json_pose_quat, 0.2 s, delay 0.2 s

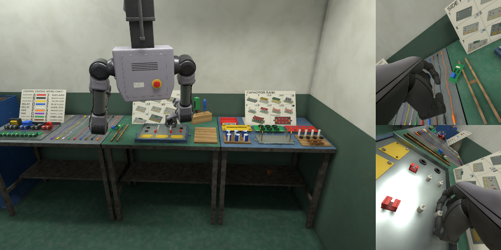R 496 -180 804, 2 4 -100, 50 86 4, 1, tips 14 35 107, 22 56 108, 5 45 62, -12 43 56, -28 40 51. L 461 309 1006, 0 1 -100, -100 0 0, 9, tips 15 -29 108, 22 -63 110, 5 -44 74, -11 -40 66, -27 -38 60. Base. Camera -1263 21 1599, 90 -17 -40, -20 -98 -1
{"right": {"position": [0.496, -0.180, 0.804], "rotation": [0.003, 0.260, 0.965, 0.022], "gripper": 0.001, "thumb": [0.014, 0.035, 0.107], "index": [0.022, 0.056, 0.108], "middle": [0.005, 0.045, 0.062], "ring": [-0.012, 0.043, 0.056], "little": [-0.028, 0.040, 0.051]}, "left": {"position": [0.461, 0.309, 1.006], "rotation": [0.001, -0.706, 0.708, 0.004], "gripper": 0.009, "thumb": [0.015, -0.029, 0.108], "index": [0.022, -0.063, 0.110], "middle": [0.005, -0.044, 0.074], "ring": [-0.011, -0.040, 0.066], "little": [-0.027, -0.038, 0.060]}, "base": [0.000, 0.000, 0.000]}

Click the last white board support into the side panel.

{"right": {"position": [0.492, -0.180, 0.793], "rotation": [0.000, 0.260, 0.965, 0.020], "gripper": 0.000, "thumb": [0.016, 0.045, 0.102], "index": [0.021, 0.046, 0.103], "middle": [0.005, 0.045, 0.063], "little": [-0.027, 0.040, 0.051]}, "left": {"thumb": [0.015, -0.030, 0.108], "middle": [0.005, -0.043, 0.073], "ring": [-0.011, -0.040, 0.065], "little": [-0.027, -0.038, 0.059]}}
